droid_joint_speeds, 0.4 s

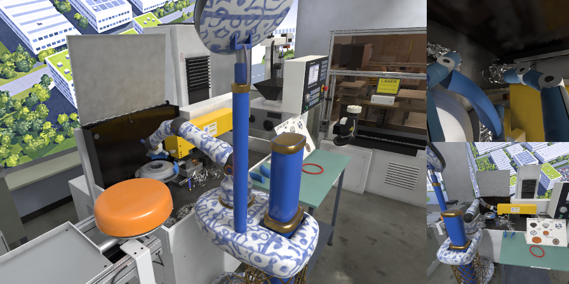R joints -2 64 -6 62 104 -34 -15, 808 -171 258, 58 -61 -54, -43 -79 44, 79, tips 0 -63 146, 15 8 140, -52 32 145. Torso joints 558. Base. Camera -492 808 947, 59 -71 -38, -78 -63 -4

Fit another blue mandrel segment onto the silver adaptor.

[0.01, 0.08, 0.01, -0.07, 0.00, 0.00, 0.01, 0.55, 0.000, 0.000, 0.000, 0.000, 0.000, 0.000, 0.000, 0.000, 0.000, 0.000, 0.000, 0.000, 0.000]
